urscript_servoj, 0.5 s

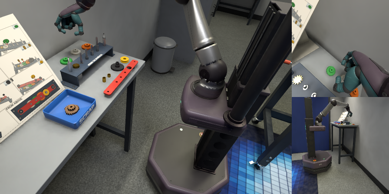R joints 38 45 72 70 -48 53 25, 697 58 957, -2 17 -98, 100 9 0, 23, tips 17 20 107, 17 73 108, 6 44 74, -10 41 66, -21 39 59. Torso joints 492. Base. Camera 229 742 1357, 11 -72 -68, -96 -25 10
servoj([0.6709, 0.7880, 1.2598, 1.2300, -0.8413, 0.9266, 0.4386])
rq_move(193)
set_thumb([0.017, 0.020, 0.107])
set_index([0.017, 0.073, 0.108])
set_middle([0.006, 0.044, 0.074])
set_ring([-0.010, 0.041, 0.066])
set_little([-0.021, 0.039, 0.059])
set_torso([0.492])
set_base([0.000, 0.000, 0.0000])

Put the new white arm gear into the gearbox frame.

servoj([0.7004, 0.9280, 1.1882, 1.1542, -0.8884, 0.8629, 0.3633])
rq_move(194)
set_thumb([0.016, 0.020, 0.106])
set_index([0.016, 0.074, 0.107])
set_base([0.000, 0.000, -0.0002])
